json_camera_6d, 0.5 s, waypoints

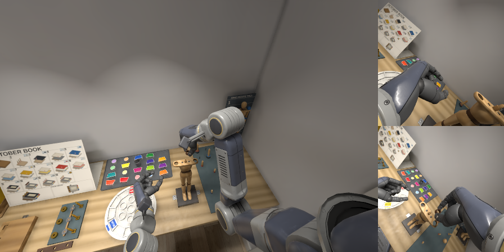R -5 92 547, -7 76 65, -60 -55 58, 4, tips 15 32 125, 16 58 126, 6 45 64, -10 42 57, -22 41 52. L -134 204 595, 44 -32 84, 88 32 -34, 17, tips 15 -24 124, 15 -69 126, 6 -43 75, -10 -40 66, -22 -39 60. Base. Camera 1634, 0 -73 -69
{"right": {"position": [-0.005, 0.092, 0.547], "rotation": [-0.795, 0.351, -0.496, -0.604, -0.546, 0.581], "gripper": 0.004, "thumb": [0.015, 0.032, 0.125], "index": [0.016, 0.058, 0.126], "middle": [0.006, 0.045, 0.064], "ring": [-0.010, 0.042, 0.057], "little": [-0.022, 0.041, 0.052]}, "left": {"position": [-0.134, 0.204, 0.595], "rotation": [0.161, -0.890, -0.426, 0.884, 0.322, -0.339], "gripper": 0.017, "thumb": [0.015, -0.024, 0.124], "index": [0.015, -0.069, 0.126], "middle": [0.006, -0.043, 0.075], "ring": [-0.010, -0.040, 0.066], "little": [-0.022, -0.039, 0.060]}, "base": [0.000, 0.000, 0.000]}

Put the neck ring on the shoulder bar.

{"right": {"position": [-0.013, 0.098, 0.544], "rotation": [-0.795, 0.346, -0.498, -0.602, -0.548, 0.580], "gripper": 0.000, "thumb": [0.016, 0.042, 0.122], "index": [0.017, 0.048, 0.123], "middle": [0.006, 0.045, 0.064], "ring": [-0.010, 0.042, 0.057], "little": [-0.021, 0.041, 0.052]}, "left": {"position": [-0.134, 0.204, 0.595], "rotation": [0.159, -0.890, -0.427, 0.888, 0.318, -0.333], "gripper": 0.017, "thumb": [0.015, -0.024, 0.124], "index": [0.015, -0.069, 0.126], "middle": [0.006, -0.044, 0.074], "ring": [-0.010, -0.040, 0.066], "little": [-0.021, -0.039, 0.060]}, "base": [0.001, 0.000, 0.001]}
